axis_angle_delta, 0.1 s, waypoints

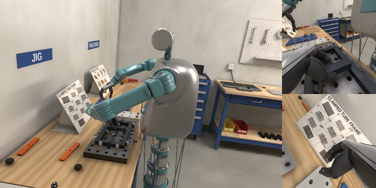R 462 -300 168, 0 0 -100, 94 35 0, 30, tips 15 24 124, 24 70 125, 7 70 125. L 307 0 84, -57 -4 -82, 1 100 -5, 20, tips 15 -29 124, 23 -65 125, 6 -64 125. Base. Camera 47 1239 733, 9 -95 -30, -99 -12 10

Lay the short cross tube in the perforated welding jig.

right position: 0.0 0.0 0.0; rotation: 0.17 -0.15 -0.97 0.3; gripper: 3.0; thumb: 0.0 -0.1 0.0; index: 0.0 0.0 0.0; middle: 0.0 0.0 0.0
left position: 0.2 0.0 -0.3; rotation: 0.30 -0.94 0.17 0.1; gripper: 0.5; thumb: 0.1 -1.7 -0.6; index: 0.0 0.8 -0.2; middle: 0.0 0.7 -0.3
base: 0.0 0.0 0.0
